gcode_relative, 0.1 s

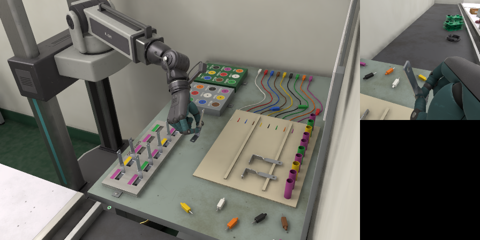R 641 -317 925, 59 -4 -81, -5 -100 2, 0, tips 17 41 103, 20 52 102, 7 33 70, -8 28 64, -17 31 56. Base. Camera 972 -1009 1517, -40 71 -57, 89 44 -7

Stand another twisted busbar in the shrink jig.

G91 G1 X1.6 Y0.0 Z-1.1
M100 (base) -3.9 0.0 0.0
